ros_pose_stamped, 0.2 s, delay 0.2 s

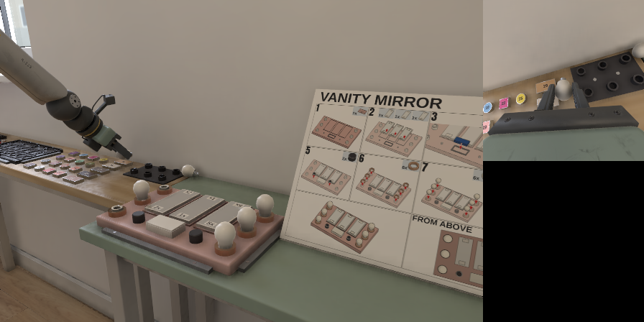R 273 650 778, 46 53 -71, 66 -74 -13, 33. Base. Camera 489 -390 1061, 12 95 -30, 99 -13 -1
pose: {position: {x: 0.2734, y: 0.6496, z: 0.7776}, orientation: {x: -0.874, y: -0.304, z: -0.328, w: 0.190}}
gripper: {position: 0.0333}
base: {forward: 0.0000, left: 0.0000, turn_left: 0.000}

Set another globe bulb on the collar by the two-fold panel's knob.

pose: {position: {x: 0.2830, y: 0.5764, z: 0.8043}, orientation: {x: -0.800, y: -0.505, z: -0.320, w: 0.050}}
gripper: {position: 0.0277}
base: {forward: -0.0001, left: 0.0000, turn_left: 0.000}
